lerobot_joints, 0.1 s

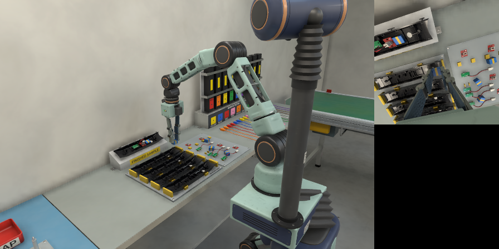R joints 12 32 9 87 -6 61 -1, 571 -55 895, 0 0 -100, -2 -100 0, 25. Torso joints 254. Base. Camera -306 800 1448, 63 -68 -37, -74 -67 -3
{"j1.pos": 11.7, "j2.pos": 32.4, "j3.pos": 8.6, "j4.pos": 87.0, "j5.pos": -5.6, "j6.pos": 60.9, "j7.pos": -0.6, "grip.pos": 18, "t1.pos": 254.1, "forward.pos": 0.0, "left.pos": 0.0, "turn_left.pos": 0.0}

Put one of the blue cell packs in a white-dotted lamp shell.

{"j1.pos": 8.5, "j2.pos": 32.2, "j3.pos": 11.2, "j4.pos": 88.6, "j5.pos": -6.4, "j6.pos": 60.1, "j7.pos": 4.8, "grip.pos": 11, "t1.pos": 254.4, "forward.pos": 0.0, "left.pos": -0.1, "turn_left.pos": 0.0}
